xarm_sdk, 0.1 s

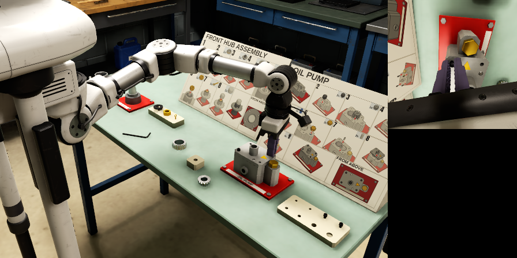R 699 -311 96, 0 1 -100, -97 -24 0, 9. Base. Camera -131 -783 717, 62 59 -51, 69 -72 1
arm.set_servo_cartesian([699.0, -310.6, 95.8, 179.9, 0.4, -76.3])
arm.set_gripper_position(67)
base.move(0.0, 0.0, 0.0)

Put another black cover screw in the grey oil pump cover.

arm.set_servo_cartesian([699.5, -312.7, 94.9, 180.1, -0.2, -105.3])
arm.set_gripper_position(0)
base.move(0.1, -0.1, 0.0)
